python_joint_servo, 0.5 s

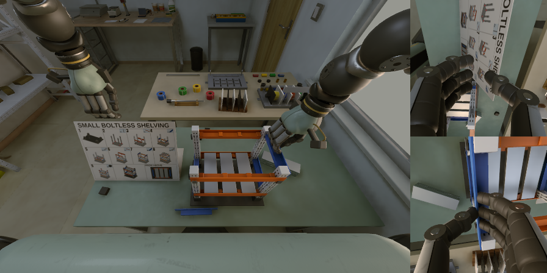R joints 146 57 -127 134 -71 31 73, 388 -241 1049, 0 14 -99, -3 99 14, 0, tips 0 -9 143, 23 5 146, 0 5 146, -23 5 146. L joints 152 43 -136 111 -77 39 -37, 471 297 1120, 1 0 -100, 100 -2 1, 16, tips 0 18 145, 23 -16 146, 0 -16 147, -23 -16 146. Torso joints 699. Base. Head 0 52. Camera 128 -2 1419, 62 0 -79, 0 -100 0
right.servo_j([2.548, 0.986, -2.222, 2.334, -1.234, 0.541, 1.270])
right.gripper.move(0.000)
right.move_thumb(0.000, -0.009, 0.143)
right.move_index(0.023, 0.005, 0.146)
right.move_middle(0.000, 0.005, 0.146)
right.move_ring(-0.023, 0.005, 0.146)
left.servo_j([2.649, 0.753, -2.380, 1.937, -1.351, 0.673, -0.641])
left.gripper.move(0.016)
left.move_thumb(0.000, 0.018, 0.145)
left.move_index(0.023, -0.016, 0.146)
left.move_middle(0.000, -0.016, 0.147)
left.move_ring(-0.023, -0.016, 0.146)
torso.move(0.699)
base.move(0.000, 0.000, 0.000)
head.move(-0.001, 0.901)

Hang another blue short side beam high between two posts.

right.servo_j([2.489, 1.002, -2.247, 2.348, -1.205, 0.464, 1.260])
right.gripper.move(0.001)
right.move_thumb(0.000, 0.022, 0.123)
right.move_index(0.023, -0.013, 0.136)
right.move_middle(0.000, -0.013, 0.136)
right.move_ring(-0.023, -0.013, 0.136)
left.servo_j([2.649, 0.752, -2.380, 1.935, -1.351, 0.675, -0.642])
base.move(0.000, 0.000, 0.001)
